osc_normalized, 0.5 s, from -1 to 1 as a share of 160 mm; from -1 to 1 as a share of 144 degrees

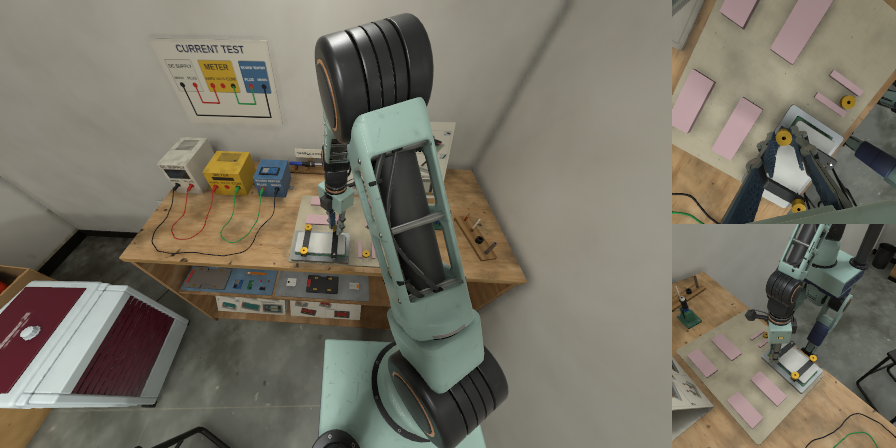R 483 159 74, 0 0 -100, -68 -74 0, 25. Base. Camera -4 138 691, 63 3 -78, 4 -100 0

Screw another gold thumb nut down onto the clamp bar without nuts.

[-0.005, 0.001, -0.001, 0.004, 0.000, -0.409, 0.73, 0.000, 0.000, 0.000]
